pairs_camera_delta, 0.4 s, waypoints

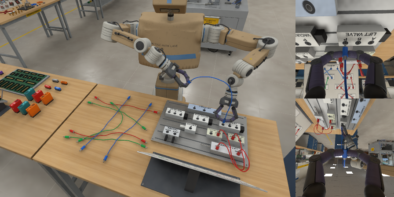R 212 -77 936, 79 57 23, 27 -66 70, 7, tips 0 -10 130, 0 13 130. L 423 131 1011, -13 95 28, 95 20 -25, 7, tips 0 13 129, 0 -11 130. Base. Camera 871, -4 -73 -68

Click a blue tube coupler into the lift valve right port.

R: position x=-1 y=+0 z=+1 rotation rx=+0.5 ry=+0.2 rz=-0.3 grip=-7 thumb thumb_x=+0 thumb_y=+16 thumb_z=-12 index index_x=+0 index_y=-24 index_z=-18 | L: position x=+0 y=+7 z=+4 rotation rx=-0.1 ry=+0.0 rz=+0.0 grip=-7 thumb thumb_x=+0 thumb_y=-15 thumb_z=-10 index index_x=+0 index_y=+24 index_z=-18 | base forward=+0 left=+0 turn_left=+0.1
